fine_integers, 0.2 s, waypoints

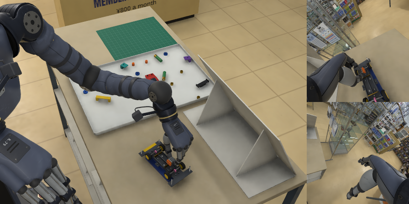R 472 -189 468, 0 0 -100, 100 0 0, 96, tips 15 -12 123, 21 106 124, 4 106 125, -13 107 122, -28 104 102. L 550 242 75, -4 -7 -100, -90 43 0, 6, tips 16 -33 124, 16 -63 125, 6 -45 63, -10 -43 56, -22 -42 51. Base. Camera 789 -418 1010, -30 65 -70, 91 42 0
47244,-18913,46783,-22224,-22196,11,9600,1494,-1206,12306,2111,10565,12424,395,10633,12532,-1255,10669,12163,-2810,10437,10222,54984,24195,7462,16442,-25941,666,560,1564,-3336,12400,1588,-6319,12530,648,-4473,6295,-1013,-4320,5594,-2181,-4154,5132,0,0,0

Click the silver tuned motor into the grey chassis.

47237,-18927,46783,-22224,-22196,10,9600,1492,-1200,12307,2112,10562,12425,393,10631,12533,-1256,10666,12164,-2811,10436,10223,55003,24246,6658,16180,-25527,1095,0,1722,-4637,11998,1736,-5056,12155,648,-4476,6288,-1026,-4350,5568,-2109,-4067,5212,3,7,3
